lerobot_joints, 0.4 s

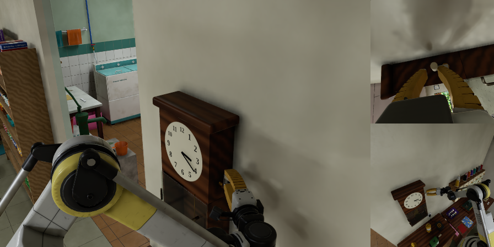R joints 42 39 138 89 78 1, 662 -229 1563, 81 58 -1, -1 0 -100, 28. Torso joints 533. Camera -104 -501 2102, 80 44 -41, 47 -88 -1
{"j1.pos": 42.1, "j2.pos": 38.7, "j3.pos": 137.5, "j4.pos": 89.2, "j5.pos": 77.8, "j6.pos": 0.5, "grip.pos": 25, "t1.pos": 532.5}

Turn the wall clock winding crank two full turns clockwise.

{"j1.pos": 41.6, "j2.pos": 42.1, "j3.pos": 138.6, "j4.pos": 90.1, "j5.pos": 77.0, "j6.pos": -0.2, "grip.pos": 21, "t1.pos": 532.9}
